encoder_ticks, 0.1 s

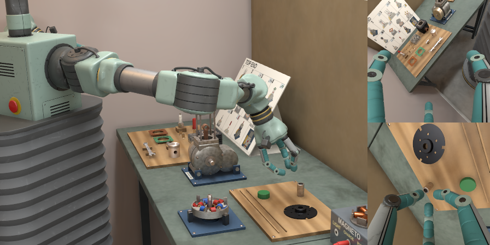R joints 108 97 -121 107 -144 83 92, 358 -645 102, 23 -35 -91, 19 93 -31, 21, tips 0 -18 147, 16 9 147, -16 9 147. L joints 41 55 -3 131 -113 110 -131, 397 212 307, 30 -69 -66, -92 -40 0, 142, tips 0 82 147, 71 -41 147, -71 -41 147. Torso joints 371. Base. Camera -1007 -1310 669, 77 57 -28, 59 -81 -4
3281,3152,675,3261,405,2996,3098,21,0,-18,147,16,9,147,-16,9,147,2512,2668,2009,3536,761,3299,560,142,0,82,147,71,-41,147,-71,-41,147,371,0,0,2048

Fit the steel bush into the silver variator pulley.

3280,3132,634,3237,400,2905,3294,21,0,-18,147,15,9,147,-16,9,147,2510,2669,2011,3537,761,3298,560,142,0,82,147,71,-41,147,-71,-41,147,372,0,0,2048
